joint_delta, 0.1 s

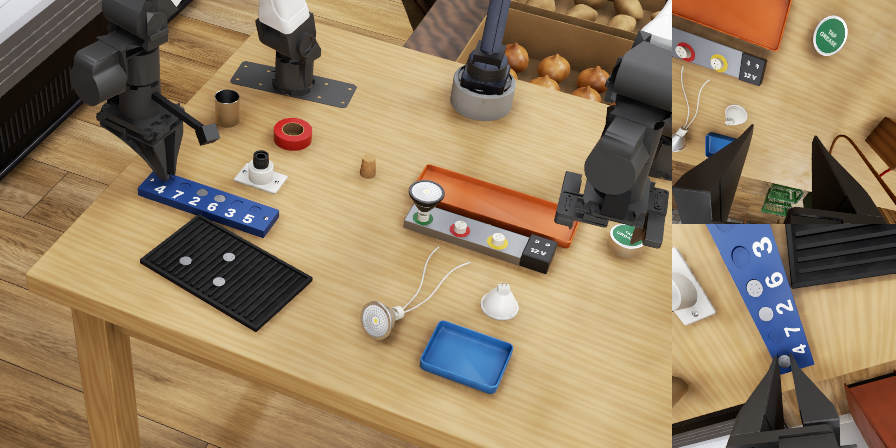R joints -23 14 109 56 90 82, 372 -388 32, 2 -1 -100, 96 -27 2, 15. L joints 13 21 78 77 90 12, 389 215 125, 7 -2 -100, 1 100 -2, 75. Camera 1507 140 1054, -72 -18 -67, -28 96 6

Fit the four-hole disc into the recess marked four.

R502504499500500507499
